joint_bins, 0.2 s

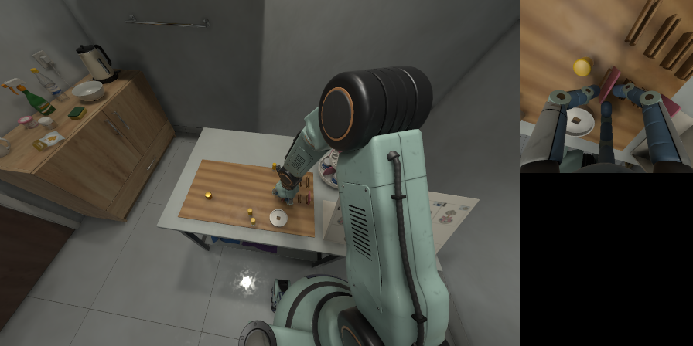R joints -22 41 121 -33 9 144, 411 157 835, 14 0 -99, -1 -100 0, 22, tips 0 -19 146, 16 10 147, -17 10 146. Torso joints 319. Base. Camera 39 220 1559, 55 8 -83, 14 -99 0

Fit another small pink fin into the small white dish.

128 129 127 128 128 129 40 128 128 128 128 128 128 128 128 128 128 128 128 128
